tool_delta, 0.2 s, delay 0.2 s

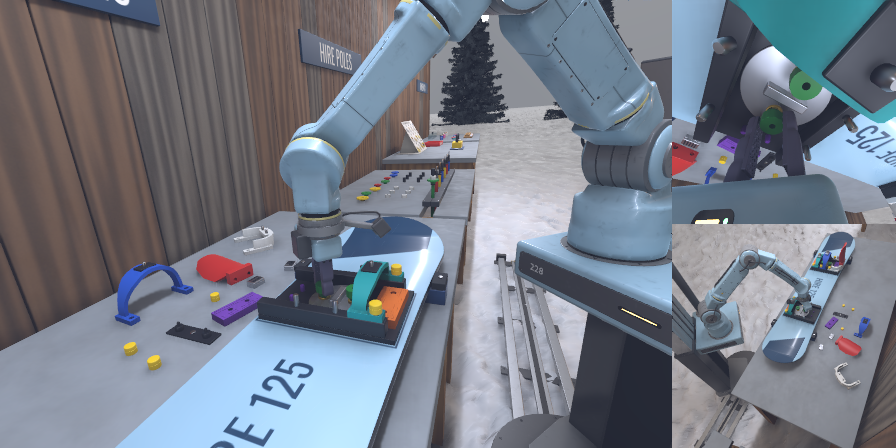R -33 246 469, 0 100 0, 40 0 -92, 24. Base. Camera 325, -2 30 95, 100 7 0

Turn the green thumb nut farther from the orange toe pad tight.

R494499500502500551477 B500500500
